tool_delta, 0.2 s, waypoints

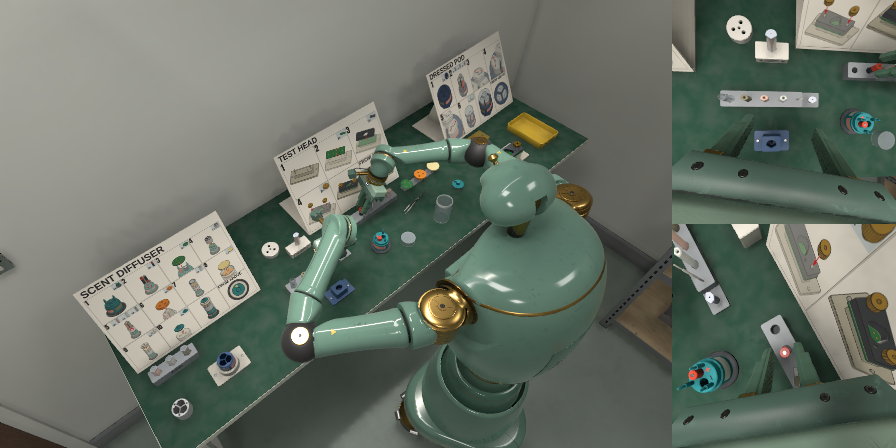R 24 1177 969, -35 92 -16, -38 1 93, 28. L -75 1087 726, -16 94 31, 89 0 45, 80. Base. Camera 2090, -4 79 61, 100 6 0

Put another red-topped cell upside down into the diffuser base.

R499500506500500500500 L500500500 B500500500
